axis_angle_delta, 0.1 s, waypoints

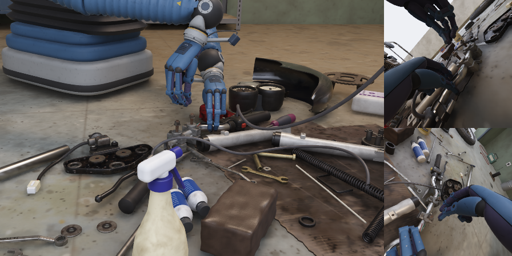R 741 -294 128, -2 11 -99, -20 -97 -11, 4, tips 15 32 144, 23 51 142, 6 51 142, -9 31 71. L 777 -210 33, 27 -35 -90, -56 70 -44, 19, tips 16 -26 145, 24 -61 143, 7 -58 142, -9 -36 58. Camera 1292 -1134 442, -50 79 -37, 84 54 3

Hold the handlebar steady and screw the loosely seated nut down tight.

right position: -1.7 -1.0 4.0; rotation: -0.03 -0.07 1.00 8.3; gripper: 2.3; thumb: 0.0 -1.2 0.0; index: 0.0 1.1 0.0; middle: 0.0 1.1 0.0; ring: 0.0 0.0 0.0
left position: -0.1 0.0 0.0; rotation: -0.09 -0.22 -0.97 0.6; gripper: 2.0; thumb: 0.0 0.1 0.0; index: 0.1 0.0 0.0; middle: 0.0 -0.1 0.0; ring: 0.0 0.1 0.0
